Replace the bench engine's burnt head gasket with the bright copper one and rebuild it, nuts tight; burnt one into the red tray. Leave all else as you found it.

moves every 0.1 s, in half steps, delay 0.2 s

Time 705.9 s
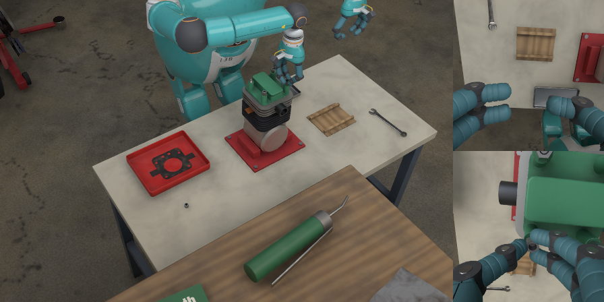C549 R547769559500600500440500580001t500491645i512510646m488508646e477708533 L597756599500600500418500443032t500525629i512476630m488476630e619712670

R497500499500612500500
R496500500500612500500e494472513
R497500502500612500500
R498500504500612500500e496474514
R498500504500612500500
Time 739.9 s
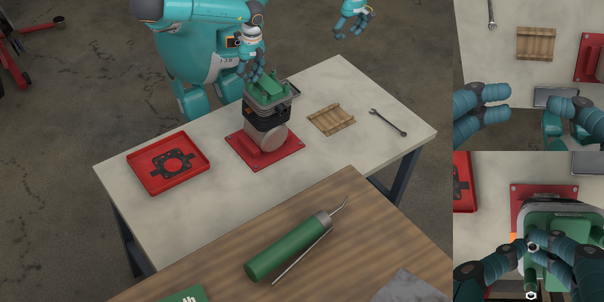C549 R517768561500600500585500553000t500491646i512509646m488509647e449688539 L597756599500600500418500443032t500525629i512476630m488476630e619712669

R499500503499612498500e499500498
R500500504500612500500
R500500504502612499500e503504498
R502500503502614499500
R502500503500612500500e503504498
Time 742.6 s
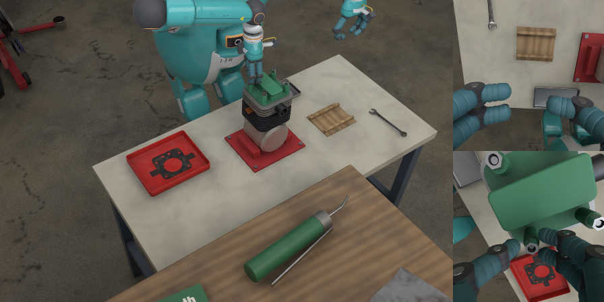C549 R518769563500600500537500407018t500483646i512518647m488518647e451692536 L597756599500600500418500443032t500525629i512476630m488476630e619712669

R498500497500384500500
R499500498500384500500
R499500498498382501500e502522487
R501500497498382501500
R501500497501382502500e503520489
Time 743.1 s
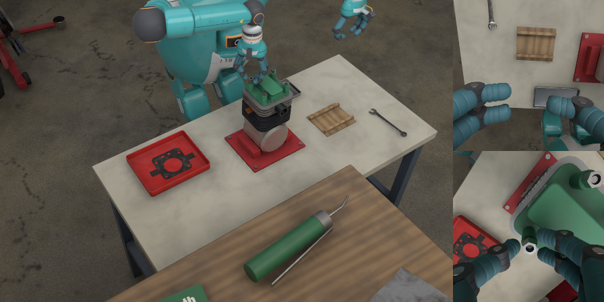C549 R518769563501600500599499489016t500483646i512516647m488517647e450699532 L597756599500600500418500443032t500525629i512476630m488476630e619712669

R501502497501382502500
R501500497500382500500
R501500497498384501500e507520492
R502500499498384501500
R503500501500382500500e505518493
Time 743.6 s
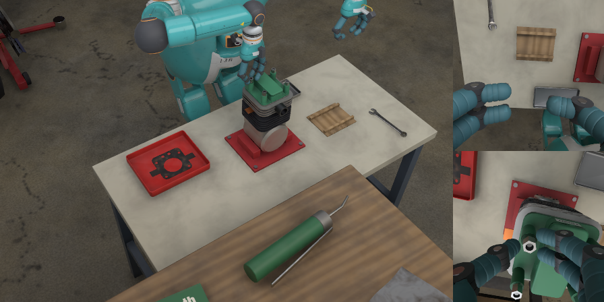C549 R518769562500600500556499583016t500483646i512516647m488517647e451705528 L597756599500600500418500443032t500525629i512476630m488476630e619712669

R502502499500382500500
R502500499500382500500
R500500500498382501500e508520493
R500500500498382501500t500506500i500496500m500495500
R501500502498382501500i500495500m500494500e508518493
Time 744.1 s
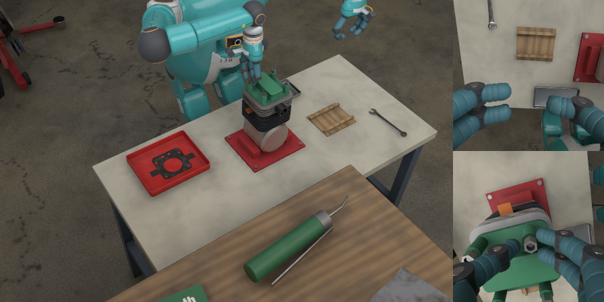C549 R518769562501600500453500588016t500483646i512516647m488517647e452711526 L597756599500600500418500443032t500525629i512476630m488476630e619712669

R503500501500392500500t500506500i500495500m500494500
R500500500500432500500t500502500i500495500m500494500
Rt500500499i500495500m500494499
R500500500500506500500t500500499i500495500m500499499
R500500500500528500500i500494500
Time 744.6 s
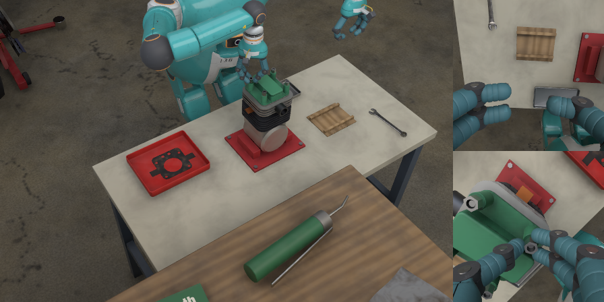C549 R519769562501600500403501523006t500488646i512510647m488511647e454716524 L597756599500600500418500443032t500525629i512476630m488476630e619712669

R500500500500564500500t500507497i500497498m500495498e499482505
R499500498500598500500t500511496i500496497m500491497
R499500498502612499500t500512496m500490497e494476510
R499500498502616499500t500511496i500496498
R497500499500616500500t500511495i500494497m500490496
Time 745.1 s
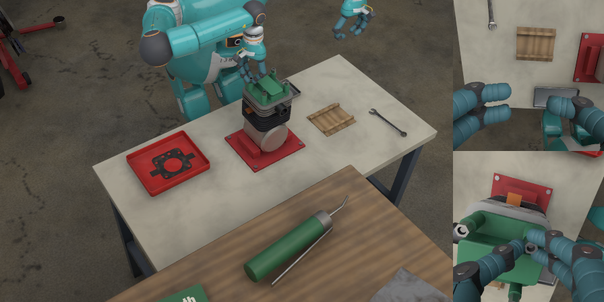C549 R518769562500600500429500570002t500489645i512506646m488509647e453713525 L597756599500600500418500443032t500525629i512476630m488476630e619712670

R498500501500616500500t500509496i500495498m500491496e495480507
R498500501500616500500t500510495i500494497m500489495
R498500501500616500500t500512494i500493497e497476511
R499500503499616498500t500511495i500494498m500490496
R501498502499616498500t500512495m500489496
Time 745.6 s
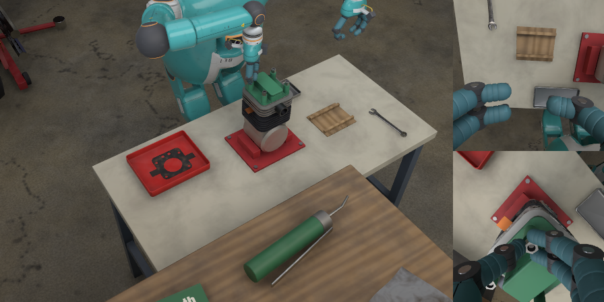C549 R518769562500600500527500596001t500490645i512506645m488509647e451708527 L597756599500600500418500443032t500525629i512476630m488476630e619712669

R501498502502616499500t500510495m500490496e495476512
R501500502502616499500t500512495i500494497m500489496
R501500502499616498500t500513494i500493497m500489495
R501500502499616498500e498476513
R503500501500616500500i500494497
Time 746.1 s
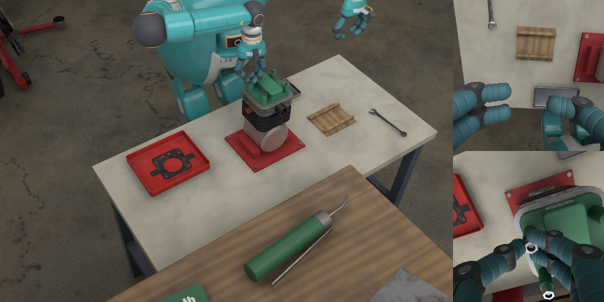C549 R517769562500600500597500523000t500490645i512506646m488508647e450702530 L597756599500600500418500443032t500525629i512476630m488476630e619712669

R503500501500616500500
R503500501502616499500e499476514
R503498501501616497500
R502498499500616500500
R502500499500616500500e501474518
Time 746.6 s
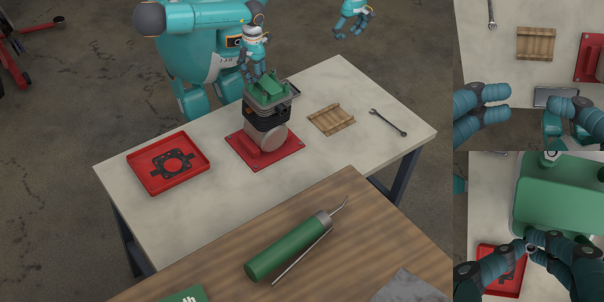C549 R518769563500600500567500425000t500489645i512506645m488508646e450696533 L597756599500600500418500443032t500525629i512476630m488476630e619712670

R502500499500616500500
R502498499500616500500
R502500499500616500500t500511495i500496498m500491496e503472521
R502500499500606500500t500512495i500495498m500490496
R500498500500568500500t500513494m500489495
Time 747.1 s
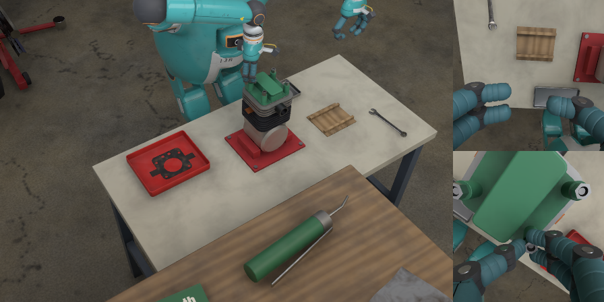C549 R518769563500600500467500406000t500490645i512506645m488508646e451689538 L597756599500600500418500443032t500525629i512476630m488476630e619712669

Rt500511495i500496498m500491496
R498500501500504500500t500509497i500497499m500492497
hold
Rt500509496
Rt500507497i500497499m500493497
Rt500502499i500499499m500498499
R497500499500498500500t500499500i500501500m500501500
R498500501500496500500t500498500i500502500m500502500
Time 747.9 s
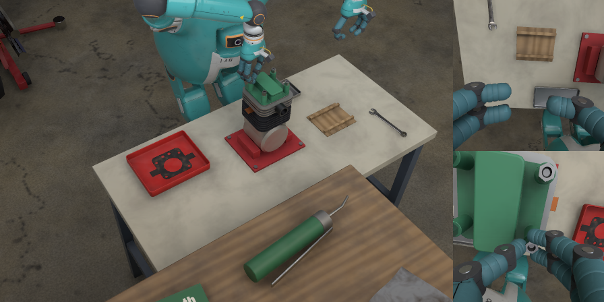C549 R519769562500600500432500427001t500490646i512507646m488509647e451686541 L597756599500600500418500443032t500525629i512476630m488476630e619712669

R498500501500486500500t500497500i500504500m500503500
R498500501500448500500t500496500i500505500m500504500
R498500501500406500500t500495499i500508500m500507499e498518485
R497500499500386500500i500508501m500505500
R499500498498384501500t500498500i500505501m500503500
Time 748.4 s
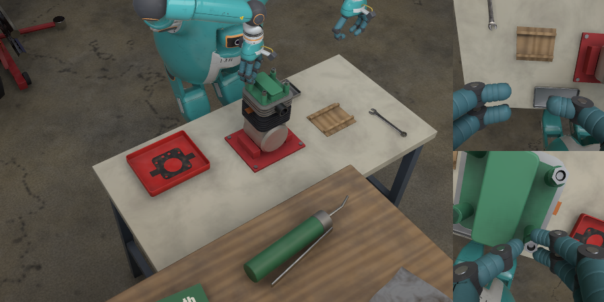C549 R518769563500600500454501411009t500485646i512511646m488512647e451687540 L597756599500600500418500443032t500525629i512476630m488476630e619712669

R499500498500384500500i500502500e497524483
R499500498500382500500
R497500499500382500500i500499500
R499500498500384500500e499522487
R499500498500384500500
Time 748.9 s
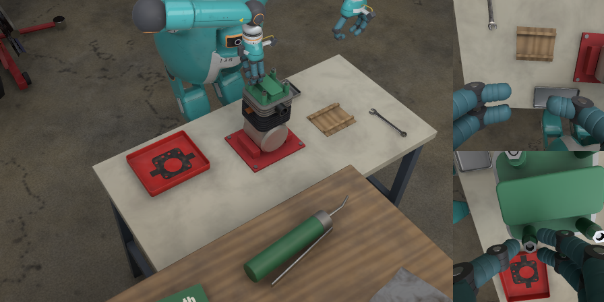C549 R518769562501600500557500418017t500482646i512517646m488516647e450693535 L597756599500600500418500443032t500525629i512476630m488476630e619712669

R499500498498382501500
R499500498498382501500e502522487
R501500497501382502500
R502500499501384502500
R501502497498384501500e504520491
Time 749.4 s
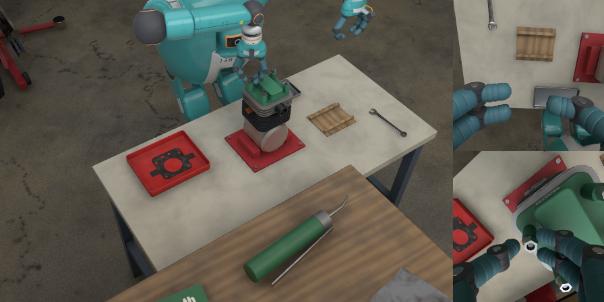C549 R517769562501600500599499512016t500483646i512516647m488516647e450700531 L597756599500600500418500443032t500525629i512476630m488476630e619712670

R501500497500382500500
R502498499500382500500e502518492
R502500499500382500500
R503500501498382501500
R503502501498384501500e507520492
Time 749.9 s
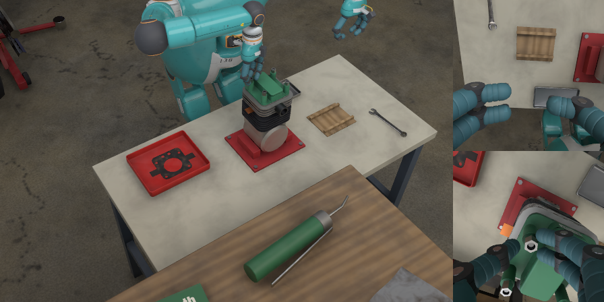C549 R518769562501600500536500593016t500483646i512516647m488516647e451706528 L597756599500600500418500443032t500525629i512476630m488476630e619712669

R503500501500384500500
R500500500501382502500e505520493
R502500499498382501500t500505500i500496500m500495500
R503500501498382501500t500506500i500495500e508518493
R501500502500390500500t500506500i500495500m500494500
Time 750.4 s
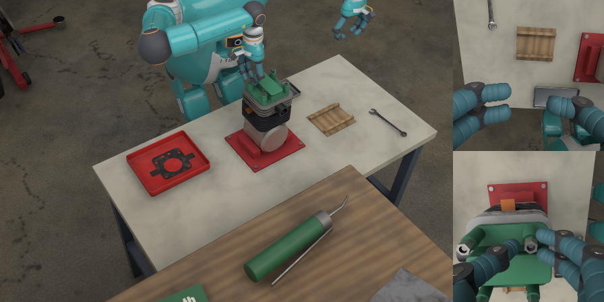C549 R518769562500600500435500576016t500483646i512516647m488516647e452712526 L597756599500600500418500443032t500525629i512476630m488476630e619712669

R501500502500432500500t500506500i500495500m500494500
Rt500501500i500495500m500497500
R500500500500508500500i500495500m500500499
R499500498500528500500t500500499i500494500
R499500498500564500500t500508497i500498499m500494498e495484503
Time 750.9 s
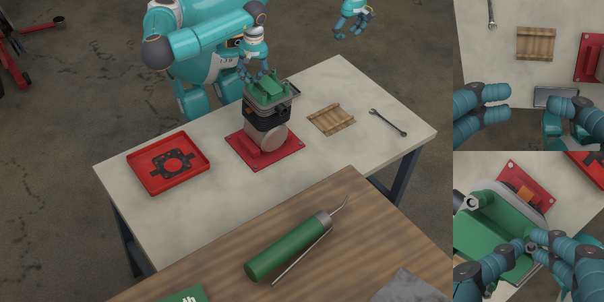C549 R519769562501600500403501524005t500488646i512509647m488511647e454716524 L597756599500600500418500443032t500525629i512476630m488476630e619712669

R499500498500596500500t500512495i500497497m500491497
R497500499500612500500t500512495i500497497m500489497e491476508
R498500501502616499500t500511495i500495497
R498498501502616499500t500512495i500494498m500490496
R498498501500616500500t500513494i500493497m500489495e493476508
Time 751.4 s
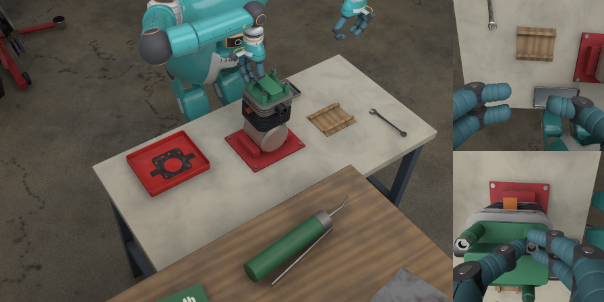C549 R518769561500600500445500583001t500490645i512507646m488510647e453712526 L597756599500600500418500443032t500525629i512476630m488476630e619712669

R498500501500616500500t500514494
R499500503499616498500
R499498503499616498500e494476510
R501498502500616500500
R501498502502616499500
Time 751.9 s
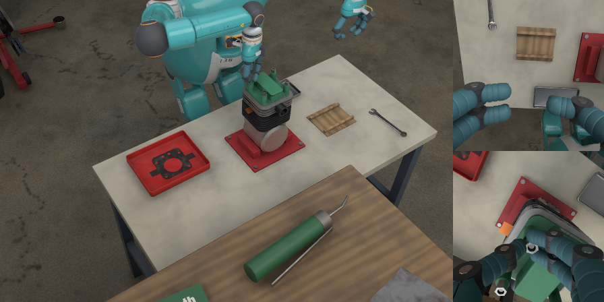C549 R517769562500600500556500583000t500490646i512506646m488509647e451705528 L597756599500600500418500443032t500525629i512476630m488476630e619712669

R501498502501616497500e498478513
R503500501499616498500
R503500501500616500500e499472514
R503498501500616500500
R504498500500616500500
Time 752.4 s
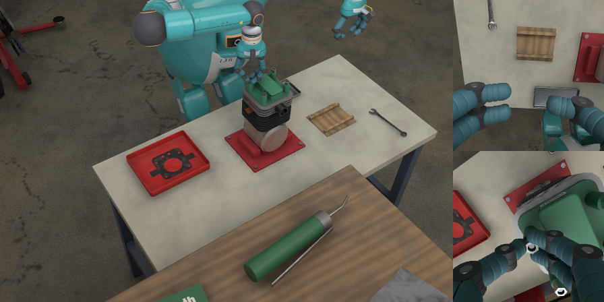C549 R517769562500600500600500501000t500490646i512506646m488509646e450701530 L597756599500600500418500443032t500525629i512476630m488476630e619712669

R504500500499616498500e501478513
R503498498499616498500
R503498498499616498500e500474516
R503500498500616500500
R503500498500616500500e502472520
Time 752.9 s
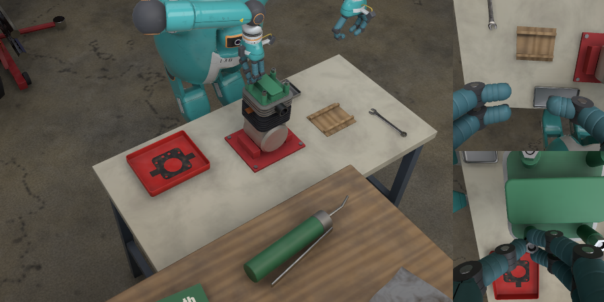C549 R518769563500600500549500413000t500490646i512506646m488509646e450695534 L597756600500600500418500443032t500525629i512476630m488476630e619712669

R501498497500616500500
R501498497499616498500
R501500497500608500500e502474520
R499500498500568500500
hold
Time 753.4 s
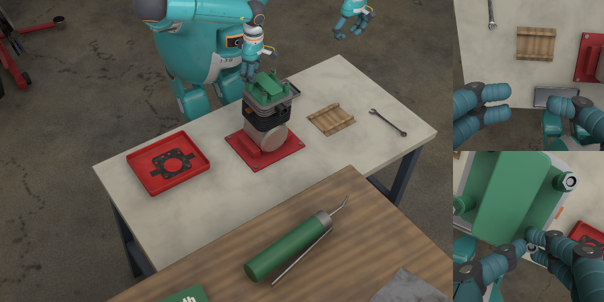C549 R519769563501600500448501415000t500490646i512506646m488509646e451688539 L597756599500600500418500443032t500525629i512476630m488476630e619712669

R497500499500504500500
hold
hold
Rt500509496i500495498m500493498
R499498498498496501500t500503498i500498499m500498499
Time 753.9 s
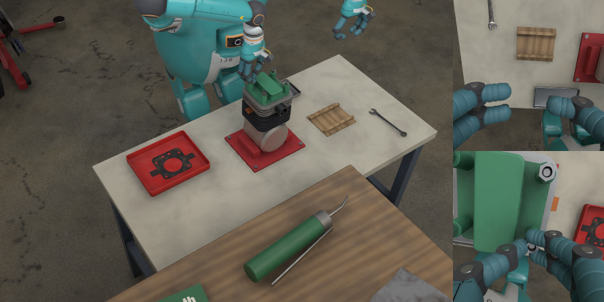C549 R519769563501600500431501427000t500492645i512505645m488508646e451686541 L597756599500600500418500443032t500525629i512476630m488476630e619712670

R497498499498494501500t500500499i500501500m500501500
R497500499500486500500t500499500i500502500m500502500
R497500499501450502500t500498500i500503500m500503500
R497500499501410502500t500497500i500504500m500504500
R498500501500390500500t500494499i500508500m500507499e496524481
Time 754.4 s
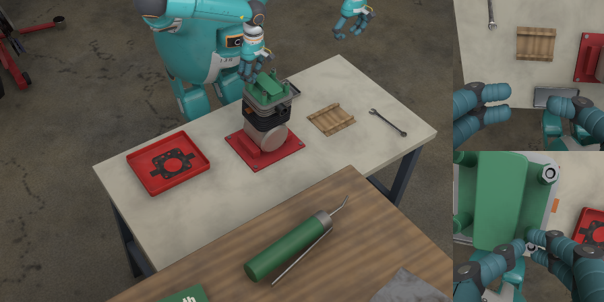C549 R519769562501600500438500421003t500488646i512507645m488510646e451686541 L597756599500600500418500443032t500525629i512476630m488476630e619712669

R498500501500388500500t500494499i500509501m500507500
R497500499500388500500t500496499m500505500
R497500499500388500500t500499500i500503501m500501501e499522487
R499500498500388500500
R499500498500388500500i500499500
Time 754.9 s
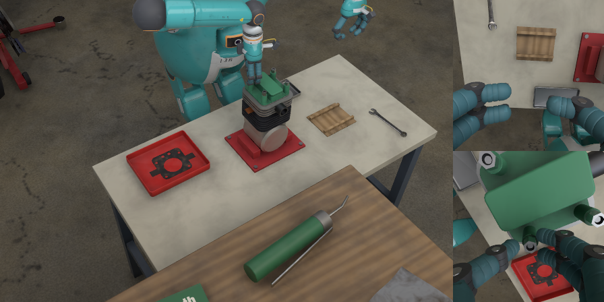C549 R518769563500600500533500406018t500482645i512517646m488517646e450693535 L597756599500600500418500443032t500525629i512476630m488476630e619712669

R499500498498388501500e499520487
R499500498498386501500
R499500498500386500500
R499502498501388502500e502524487
R501500497501388502500
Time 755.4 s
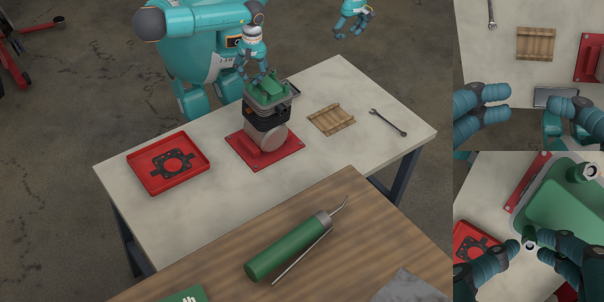C549 R518769562501600500598499481017t500482645i512516647m488516647e450698532 L597756599500600500418500443032t500525629i512476630m488476630e619712670

R501500497498388501500e501518490
R502500499500388500500
R502500499500388500500e505518493
R502500499500388500500
R502500499498388501500t500504500i500496500m500495500
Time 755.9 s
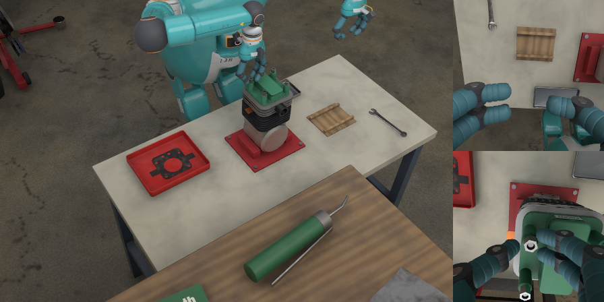C549 R518769562500600500566499575017t500482645i512516647m488516647e450704529 L597756599500600500418500443032t500525629i512476630m488476630e619712670

R502500499498388501500i500495500m500494500e507520492
R502500499500394500500t500504500i500495500
R501500502500432500500t500504500i500495500m500494500
Rt500504500i500495500m500494500
R500500500500508500500t500504500i500495500m500499500
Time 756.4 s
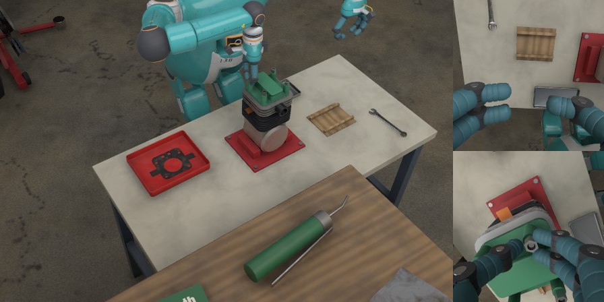C549 R518769562501600500475500597008t500486645i512512647m488511647e452710526 L597756599500600500418500443032t500525629i512476630m488476630e619712669

R500500500500528500500t500499500i500494500e496486505
R499500498500560500500t500503499i500498499m500496498
R499500498500588500500t500507497i500495497m500491497
R500502500500602500500t500511495i500494496m500488495
R500500500500604500500t500509496m500490496e496478509
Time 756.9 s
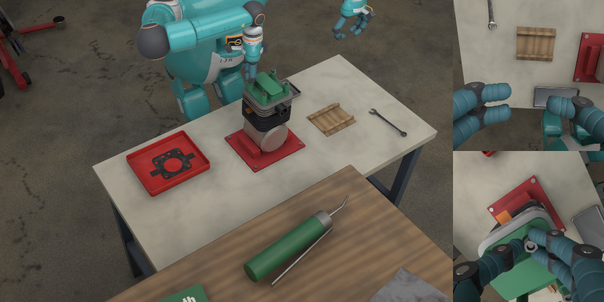C549 R518769562500600500502500600004t500488646i512508647m488510647e452709527 L597756599500600500418500443032t500525629i512476630m488476630e619712669

R498500501500604500500t500510496i500493497
R498498501499606498500
R500498500501606497500t500510496e494480510
R501500502502604499500
R501500502500604500500t500511495i500493497m500491496
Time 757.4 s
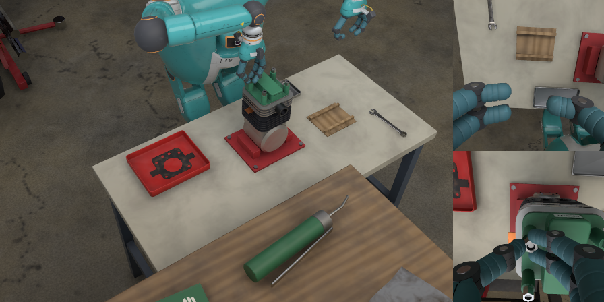C549 R518769562500600500583500556001t500489645i512508646m488507647e451704529 L597756599500600500418500443032t500525629i512476630m488476630e619712669

R501500502500598500500t500512495i500492497m500490496e500478512
R501498502500562500500t500511495i500493497
Rm500491496
hold
R502498499499500498500
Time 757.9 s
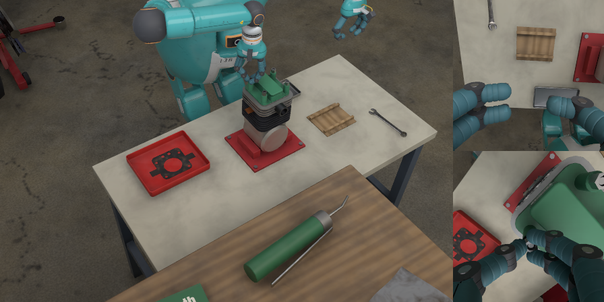C549 R517769562500600500599500484000t500490645i512506646m488505646e450699531 L597756599500600500418500443032t500525629i512476630m488476630e619712669

hold
hold
R503500501500520500500
R503500501500540500500
R503500501500548500500
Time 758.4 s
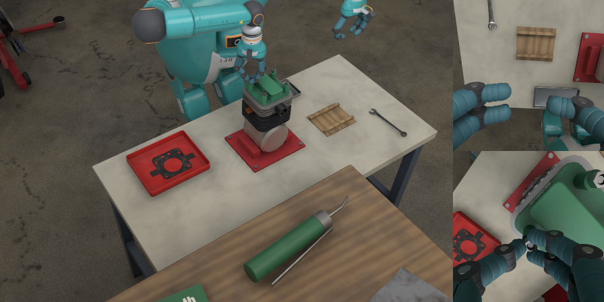C549 R517769562501600500598499478000t500490645i512507646m488505646e450699532 L597756599500600500418500443032t500525629i512476630m488476630e619712669

R503500501500548500500
R503500501500548500500e500486507
R503500501502548499500
R503500501500548500500
R503500501500550500500
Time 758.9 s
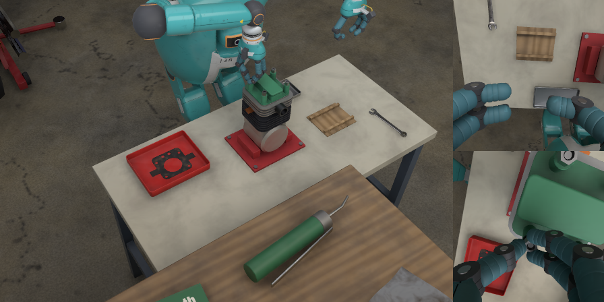C549 R517769562500600500579500438000t500490645i512507646m488505646e450696533 L597756599500600500418500443032t500525629i512476630m488476630e619712669

R503500501500550500500
R503500501499548498500e498486508
R503500501499548498500
R503500501500550500500
R504500500500550500500
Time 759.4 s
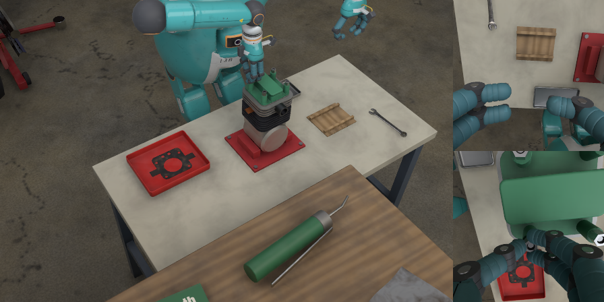C549 R518769563501600500548499412000t500490645i512507646m488505646e450694534 L597756599500600500418500443032t500525629i512476630m488476630e619712669

R503500498500548500500i500491497m500495498
R502500499502548499500e499486510
R503500498500550500500i500492497
R503502498500550500500i500492496m500494497
R502502499500548500500
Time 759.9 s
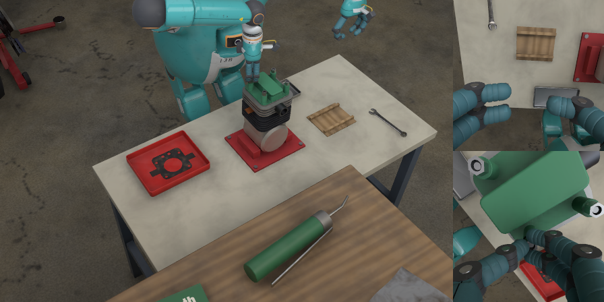C549 R518769563500600500501500400000t500492644i512506646m488502645e450690537 L597756599500600500418500443032t500525629i512476630m488476630e619712670

R502502499500548500500
R502502496500548500500
R501502497500550500500
R501502497500548500500e500486512
R500502496500536500500
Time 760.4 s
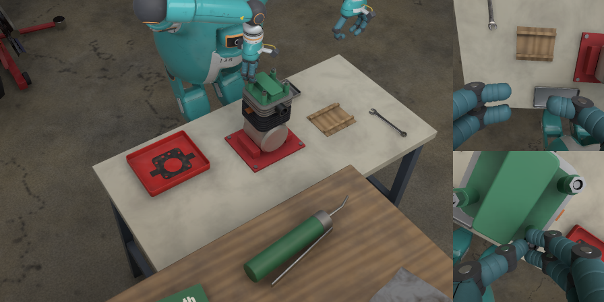C549 R518769563501600500462500408000t500491645i512505646m488502645e451689538 L597756600500600500418500443032t500525629i512476630m488476630e619712669

R499502498500484500500
hold
R498502497
hold
hold
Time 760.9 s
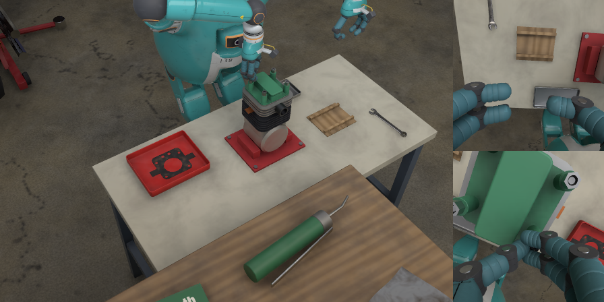C549 R519769563501600500456501410000t500492644i512500643m488500644e451688539 L597756600500600500418500443032t500525629i512476630m488476630e619712669

R497496495t500510495
R497490495
R498486497
R499486498t500507497i500499500m500498499
R500484500t500498500i500505501m500504501
R500480500t500488503i500514503m500514503
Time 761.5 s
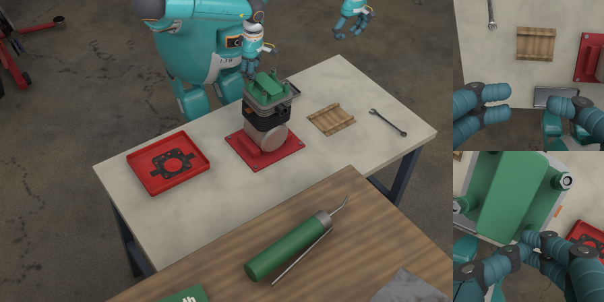C549 R519766563501600500456500410000t500497642i512500643m488500644e450687539 L597756599500600500418500443032t500525629i512476630m488476630e619712669

R500478500t500481503i500520503m500515502
R500480500m500516502
Ri500511501m500513501
hold
R500500500
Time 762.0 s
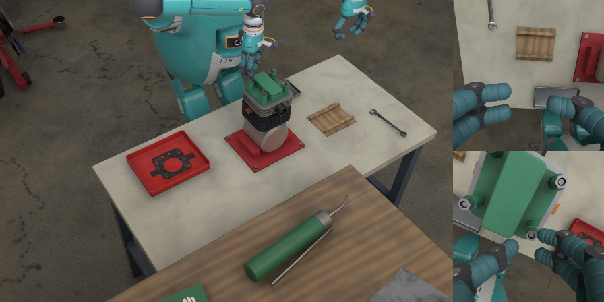C549 R519761563501600500456500410020t500479645i512519647m488515646e449686540 L597756599500600500418500443032t500525629i512476630m488476630e619712669

Rt500499500
R497498499 L502502499
R490494490 L513510495
R477488476 L530520488
R462480457 L551536476500498500500
R446476441e430532482 L567550468
